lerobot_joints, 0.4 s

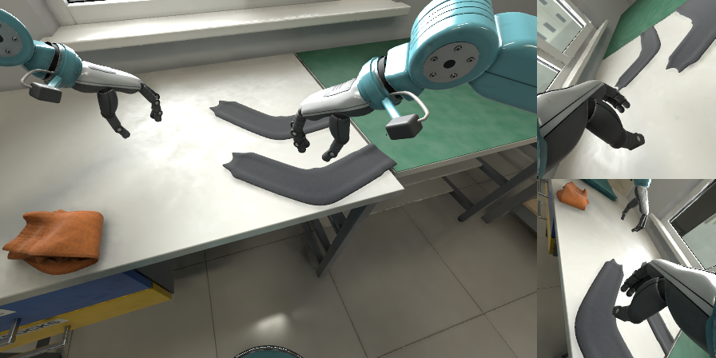R joints 107 45 -80 118 84 -64 19, 508 -84 907, 0 0 -100, 56 83 0, 31, tips 15 24 124, 21 69 125, 4 70 125. L joints 92 59 -63 97 86 -69 -3, 605 275 890, 0 0 -100, -78 63 0, 58, tips 15 -10 124, 21 -83 125, 4 -83 125. Torso joints 149. Base. Head 0 52. Camera 218 -1 1193, 62 0 -79, 0 -100 0
{"right_j1.pos": 107.5, "right_j2.pos": 44.9, "right_j3.pos": -79.7, "right_j4.pos": 117.6, "right_j5.pos": 84.3, "right_j6.pos": -64.0, "right_j7.pos": 19.1, "right_grip.pos": 32, "right_thumb_x.pos": 14.8, "right_thumb_y.pos": 23.6, "right_thumb_z.pos": 124.0, "right_index_x.pos": 20.8, "right_index_y.pos": 69.3, "right_index_z.pos": 125.3, "right_middle_x.pos": 4.1, "right_middle_y.pos": 69.8, "right_middle_z.pos": 125.2, "left_j1.pos": 92.2, "left_j2.pos": 58.7, "left_j3.pos": -62.6, "left_j4.pos": 96.8, "left_j5.pos": 86.4, "left_j6.pos": -69.0, "left_j7.pos": -3.5, "left_grip.pos": 60, "left_thumb_x.pos": 15.2, "left_thumb_y.pos": -10.4, "left_thumb_z.pos": 124.4, "left_index_x.pos": 21.0, "left_index_y.pos": -82.8, "left_index_z.pos": 125.2, "left_middle_x.pos": 4.1, "left_middle_y.pos": -83.1, "left_middle_z.pos": 124.9, "t1.pos": 149.4, "forward.pos": 0.0, "left.pos": 0.0, "turn_left.pos": 0.0, "pan.pos": 0.1, "tilt.pos": 52.0}

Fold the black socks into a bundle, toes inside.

{"right_j1.pos": 107.6, "right_j2.pos": 44.7, "right_j3.pos": -79.7, "right_j4.pos": 117.6, "right_j5.pos": 84.2, "right_j6.pos": -64.1, "right_j7.pos": 19.3, "right_grip.pos": 32, "right_thumb_x.pos": 14.8, "right_thumb_y.pos": 23.8, "right_thumb_z.pos": 124.0, "right_index_x.pos": 20.8, "right_index_y.pos": 69.2, "right_index_z.pos": 125.3, "right_middle_x.pos": 4.2, "right_middle_y.pos": 69.6, "right_middle_z.pos": 125.1, "left_j1.pos": 92.1, "left_j2.pos": 58.9, "left_j3.pos": -62.6, "left_j4.pos": 96.8, "left_j5.pos": 86.5, "left_j6.pos": -68.9, "left_j7.pos": -3.6, "left_grip.pos": 60, "left_thumb_x.pos": 15.2, "left_thumb_y.pos": -10.3, "left_thumb_z.pos": 124.4, "left_index_x.pos": 21.0, "left_index_y.pos": -82.5, "left_index_z.pos": 125.1, "left_middle_x.pos": 4.1, "left_middle_y.pos": -82.7, "left_middle_z.pos": 124.9, "t1.pos": 149.5, "forward.pos": 35.3, "left.pos": -87.1, "turn_left.pos": -0.1, "pan.pos": 0.1, "tilt.pos": 52.0}
